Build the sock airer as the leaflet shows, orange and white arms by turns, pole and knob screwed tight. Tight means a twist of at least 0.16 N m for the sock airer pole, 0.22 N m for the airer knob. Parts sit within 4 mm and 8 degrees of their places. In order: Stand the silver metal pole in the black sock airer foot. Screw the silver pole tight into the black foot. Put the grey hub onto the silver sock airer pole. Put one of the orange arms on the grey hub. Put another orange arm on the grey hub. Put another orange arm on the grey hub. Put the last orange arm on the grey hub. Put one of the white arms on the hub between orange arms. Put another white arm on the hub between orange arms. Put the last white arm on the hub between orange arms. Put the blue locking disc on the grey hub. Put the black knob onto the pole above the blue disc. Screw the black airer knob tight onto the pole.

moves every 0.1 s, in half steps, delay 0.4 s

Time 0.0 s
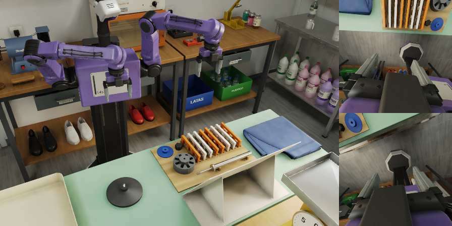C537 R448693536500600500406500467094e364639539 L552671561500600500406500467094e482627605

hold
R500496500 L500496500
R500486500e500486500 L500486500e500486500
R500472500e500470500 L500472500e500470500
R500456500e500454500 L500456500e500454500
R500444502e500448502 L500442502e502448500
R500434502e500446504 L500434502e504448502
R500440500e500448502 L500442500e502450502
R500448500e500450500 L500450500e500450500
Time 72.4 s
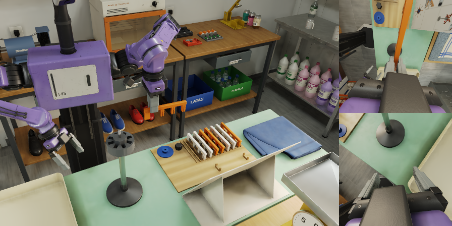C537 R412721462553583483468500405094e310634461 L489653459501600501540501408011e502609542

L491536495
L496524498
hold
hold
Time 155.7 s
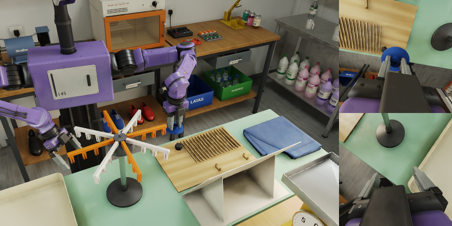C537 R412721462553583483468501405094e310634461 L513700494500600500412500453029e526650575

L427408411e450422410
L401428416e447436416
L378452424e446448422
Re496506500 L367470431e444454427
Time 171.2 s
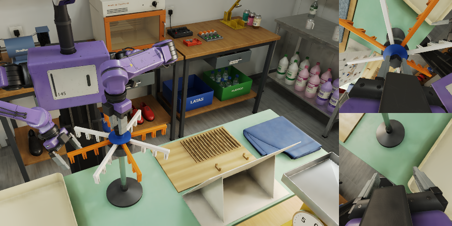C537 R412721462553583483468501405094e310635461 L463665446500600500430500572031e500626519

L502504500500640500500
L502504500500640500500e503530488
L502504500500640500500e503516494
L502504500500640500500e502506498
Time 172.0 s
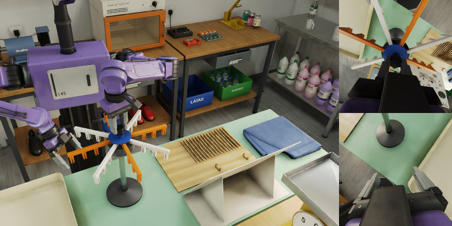C537 R412720462553583483468501405094e310635461 L463665447500600500574500568031e503640514

L502504498500640500500e500504498
L502504498500640500500
L502504498500632500500
L502504498500594500500
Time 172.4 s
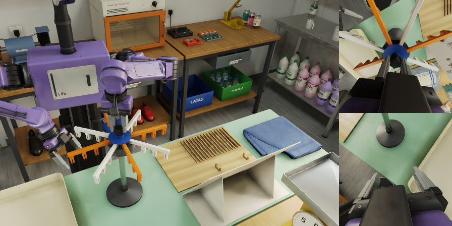C537 R412721462553583483468501405094e310635460 L463665447500600500598500479031e503640514

hold
hold
hold
hold
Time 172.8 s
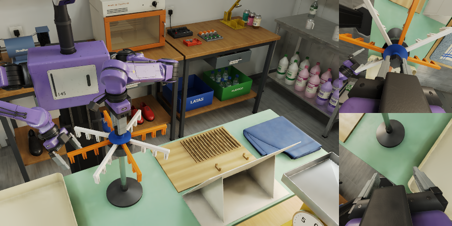C537 R412721462553583483468501405094e310635461 L463665447500600500558500419031e503642513

L500504500500502500515
hold
hold
hold
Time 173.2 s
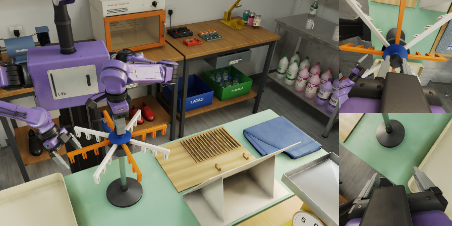C537 R412721462553583483468501405094e310635461 L463665447500600500541500409031e503644512

L500498500500474500500
L500498500500430500500
L500500500500390500500
L500500502500370500500e500456518
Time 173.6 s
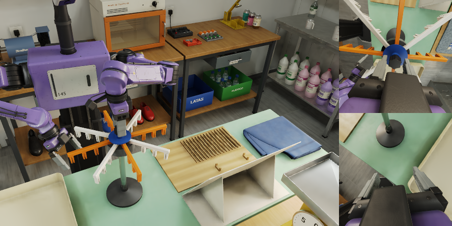C537 R412721462553583483468501405094e310635461 L463666446500600500540500408046e503644512

L498500502500364500500
L498498502500364500500
L498498500500364500500e490454515
L498498500500364500500
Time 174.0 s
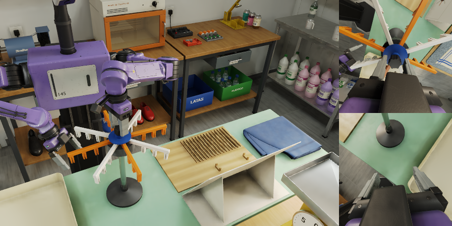C537 R412721462553583483468501405094e310635461 L463666446500600500575500434046e503640514

L498500500500364500500
L500500500500364500500e484454516
L500500500500364500500
L500498498500364498500
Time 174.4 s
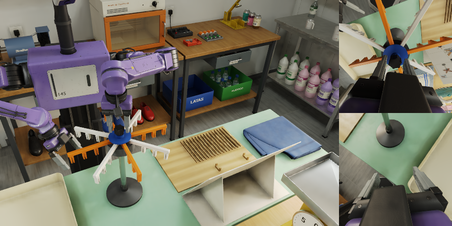C537 R412721462553583483468501405094e310635461 L463666447500600500599500512046e503632517

L500498498500364498500e474456515
L500498498500366500500
L500500500500366500500
L500500500500364500500e468460515
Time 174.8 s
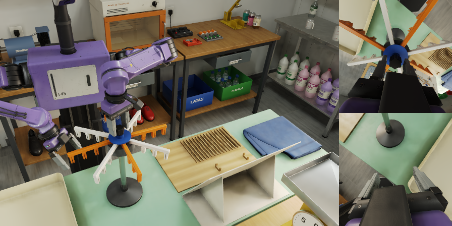C537 R412721462553583483468501405094e310635461 L463666446500600500566500575046e500624520

L500498500500364500500
L500498500500364500500
L502498498500364500500e458462511
L502500500500364500500
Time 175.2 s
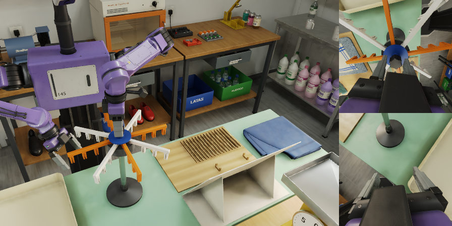C537 R412721462553583483468501405094e310635461 L463666446500600500488500599046e495616523

L502500500500364500500
L502500500500366500500e451466509
L500500500500366500500
L500500500500364500500
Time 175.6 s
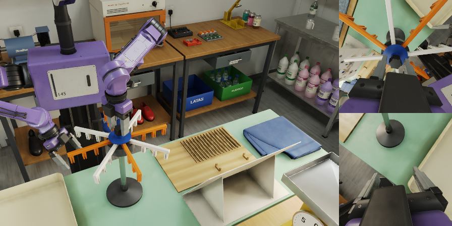C537 R412721462553583483468501405094e310635461 L463666446500600500412500548046e488609526

L500500502502364500500e443476506
L500498502502364500500
L500498502500366500500
L502500500500364498500e439486501
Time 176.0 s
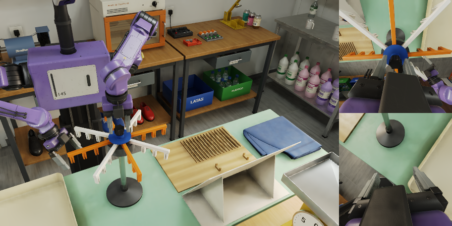C537 R412721462553583483468501405094e310635461 L463666446500600500402500478046e480603528

L500500502500364498500
L500500502500364498500
L500500500500390500500
L500500500500434500500
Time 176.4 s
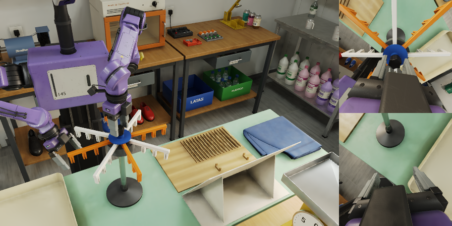C537 R412721462553583483468501405094e310635461 L463666446500600500461500408046e469599529

L500500500500476500460
L502500500500496500460
L502500500500500500460
hold
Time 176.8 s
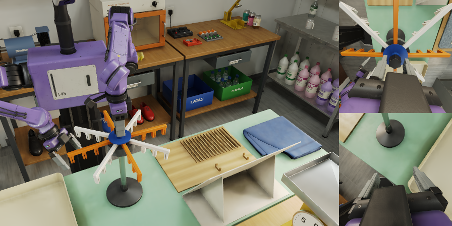C537 R412721462553583483468501405094e310635461 L463666446500600500535500406046e458597529

hold
hold
L500500500500500500465
hold
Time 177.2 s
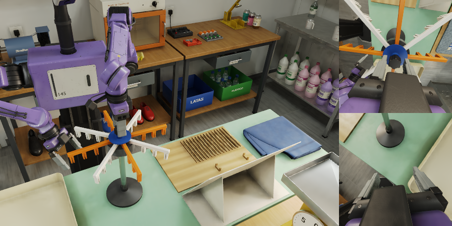C537 R412721462553583483468501405094e310635461 L464666446500600500540500409046e457597529

L500500500500526500500
L500500498500572500500
L500500498500614500500e556504502
L500500498500634502500
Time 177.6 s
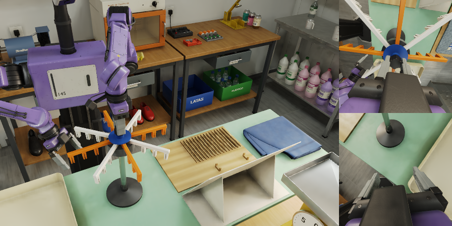C537 R412721462553583483468501405094e310635461 L463666447500600500540500409031e457597529

L500500498500638502500
L500500498500638502500
L500500498500638500500e565520497
L498500498500638502500
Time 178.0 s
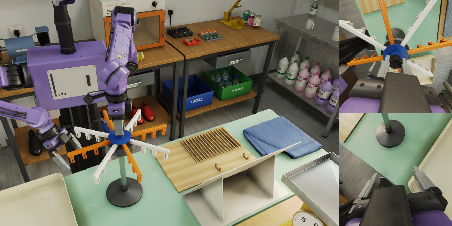C537 R412721462553583483468501405094e310635461 L463666446501600500496500400031e461597529

L500500500500638502500
L500500500500638502500
L498500500500638500500e556534488
L498500500502638500500
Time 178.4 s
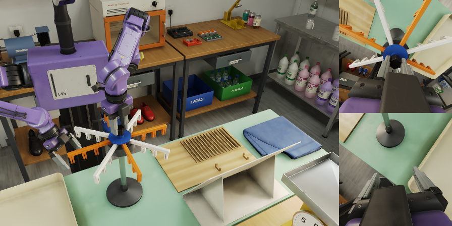C537 R412721462553583483468501405094e310635461 L463666446500600500429500429031e473600529

L500500500502638502500
L500500500502638502500
L500500500500638500500e544542485
L500500500500638500500
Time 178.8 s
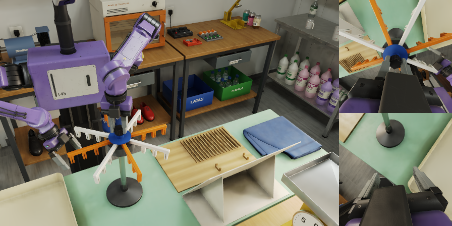C537 R412721462553583483468501405094e310635461 L463666446500600500401500517031e483605527

L500500500502638500500
L500500500502638500500e532544483
L500500500500638500500
L502500500500638500500
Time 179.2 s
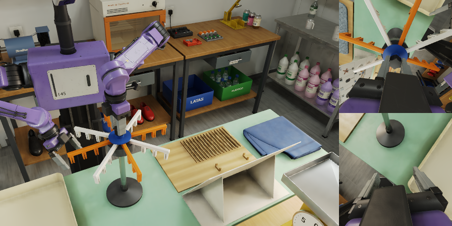C537 R412720462553583483468501405094e310635461 L463666446500600500448500585031e491611525

L502500500500638500500e524548483
L502500500500638500500
L502500500500640500500
L502500500500640500500e514546481
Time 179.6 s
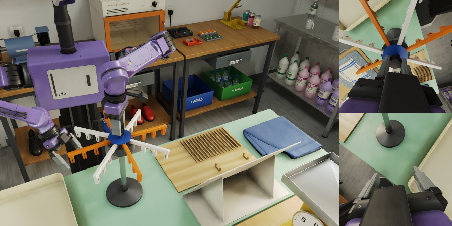C537 R412720462553583483468501405094e310635461 L463666446500600500530500595031e497619522

L500500500500640500500
L502500500500638500500e510550479
L502500498500638500500
L502500498500638500500
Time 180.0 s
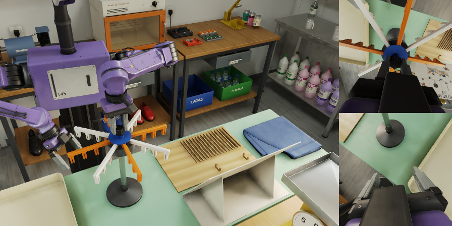C537 R412721462553583483468501405094e310635461 L463666447500600500591500540031e501627519

L500500498500638500500e499550476
L500500498500640500500
L500500498500614500500
L500500500500568500500
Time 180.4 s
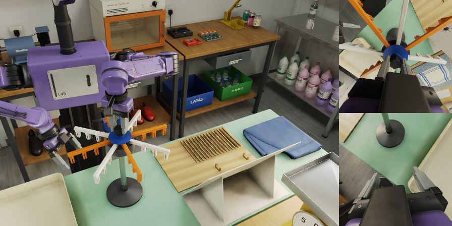C537 R412720462553583483468501405094e310635461 L463666447500600500595500468031e504636516

L500500500500526500500
hold
hold
hold
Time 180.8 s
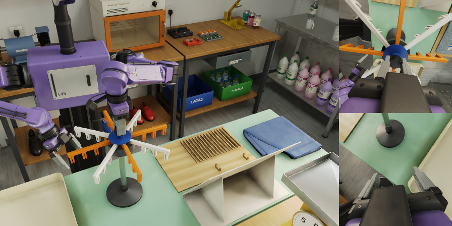C537 R412721462553583483468501405094e310635461 L463666446500600500535500406031e503644513

L500500500500500500515
hold
hold
hold
L498500502500474500500
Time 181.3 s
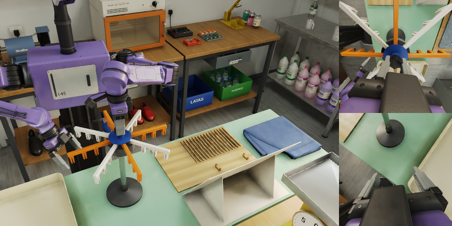C537 R412721462553583483468501405094e310635461 L463666446500600500530500405031e503645512

L498500502500430498500
L498500502500390498500e500462514
L498498500500370500500
L498498500500366500500
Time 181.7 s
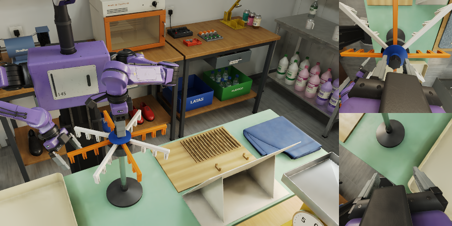C537 R412721462553583483468501405094e310635461 L464666446500600500530500405046e503645512

L500498500500364500500e496454518
L500500502500364500500
L498500500500364500500
L498500500500364500500e488454519
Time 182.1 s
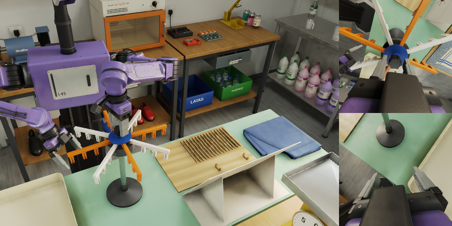C537 R412721462553583483468501405094e310635461 L463666447501600500575500434046e504640514

L498498500500364500500
L500498500500364498500e484458516
L500498500500364498500
L500500498500364498500
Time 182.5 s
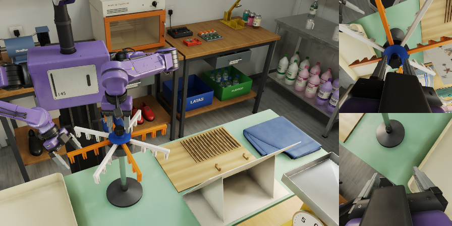C537 R412721462553583483468501405094e310635460 L463666447500600500599500511046e503631518

L498500498500366500500e474458515
L500498498500366500500
L500498500500364500500
L500498500500364500500e466458514
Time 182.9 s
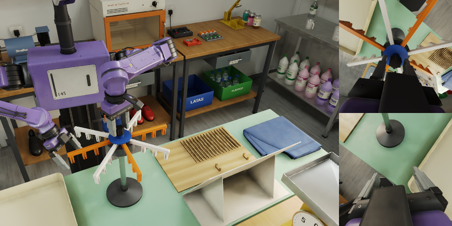C537 R412721462553583483468501405094e310635460 L463666446500600501566499575046e500623521

L500500500500364500500
L502500500500364500500
L502500500500364498500e458464511
L502498500500364498500
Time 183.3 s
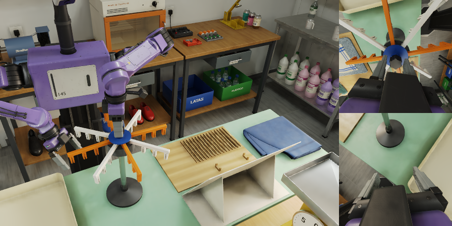C537 R412721462553583483468501405094e310635461 L463666446500600501489499599046e494615524

L500498500500366500500
L502498500500366500500
L500500500500364500500e447472508
L500500500500364500500
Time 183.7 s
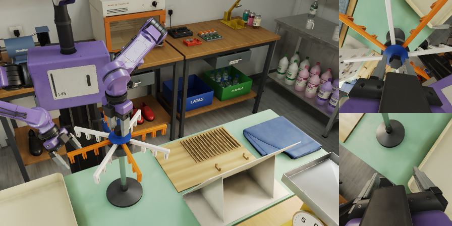C537 R412721462553583483468501405094e310635460 L463666446500600500418500558046e487608526

L500500500500364500500
L502500502500364500500
L502498502500364498500e441484504
L500498502500364498500
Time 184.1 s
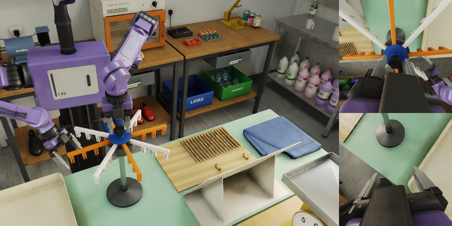C537 R412721462553583483468501405094e310635461 L463666446500600500402500478046e478602528

L500500502500366500500
L500500502500390500500
L500500500500434500500
L500500500500474500460
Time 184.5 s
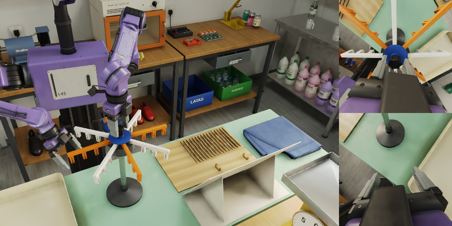C537 R412721462553583483468501405094e310635461 L463666446500600500461500408046e467598529

L500500500500496500460
L500500500500502500465
L500500500500502500500
L500500500500526500500
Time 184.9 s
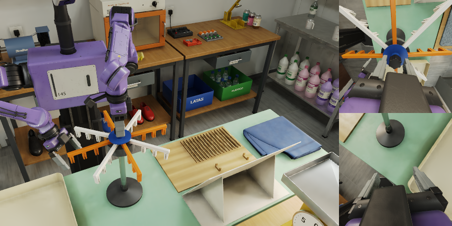C537 R412721462553583483468501405094e310635461 L463666446500600500528500404046e459597529

L502500500500570500500
L502500498500612500500
L502500498500634502500e566510499
L500500498500638500500
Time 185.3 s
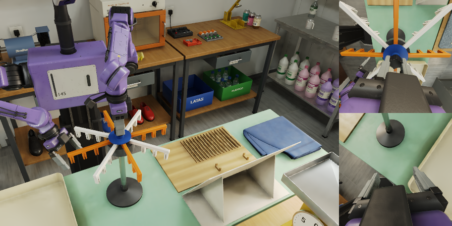C537 R412721462553583483468501405094e310635461 L463666446500600500530500405031e458597529

L500500498500638500500
L500500498500638500500e565522495
L500500498500638502500
L500500498500638502500
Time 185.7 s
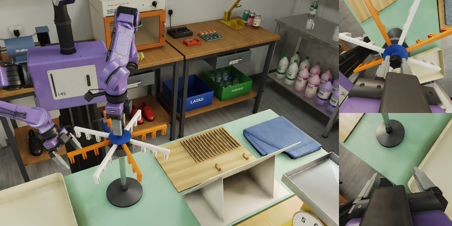C537 R412721462553583483468501405094e310635461 L463666446500600500475500403031e465598529

L500500498502638502500
L500500498502638500500e556536488
L498500500500640500500
L500500500500638502500
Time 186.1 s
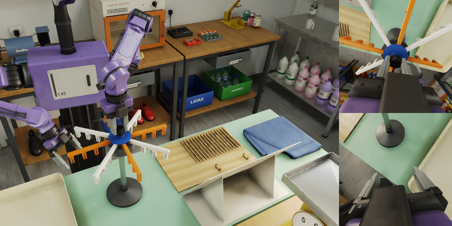C537 R412721462553583483468501405094e310635461 L463666446500600500411500455031e477601528

L500500500500638502500
L498500500500638500500e542544485
L498500500500640500500
L500500500502638500500
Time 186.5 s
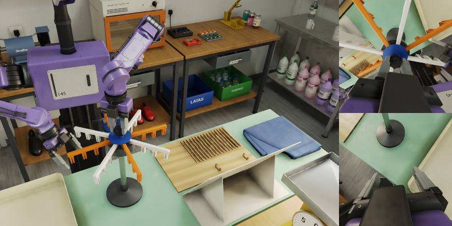C537 R412720462553583483468501405094e310635461 L463666446500600500404500527031e486607526

L500500500502638502500e532546483
L500500500502638500500
L500500500502638500500
L500500502502638500500e522546482
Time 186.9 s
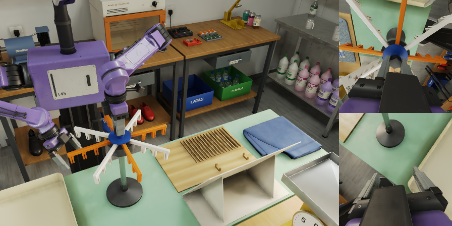C537 R412721462553583483468501405094e310635461 L463666446501600500467500595031e494614524

L500500502502638500500
L500500500502640500500
L502502500502640500500e514548483
L502502500500640500500
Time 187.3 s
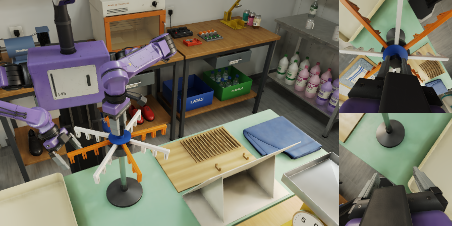C537 R412721462553583483468501405094e310635461 L463666446500600500549500587031e499622521

L502502500500638500500e508550479
L502502500500638500500
L502502500500638500500e502550478
L502502500500638500500
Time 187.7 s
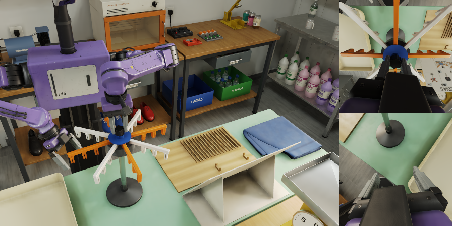C537 R412721462553583483468501405094e310635460 L463666446500600500595500530031e502630518

L502502498502638500500
L502502498500614500500
L502502500500568500500e496526485
hold
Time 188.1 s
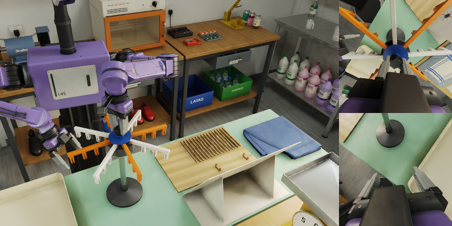C537 R412721462553583483468501405094e310635461 L463666447500600500579500439031e504639515

hold
hold
L502500500500500500515
hold
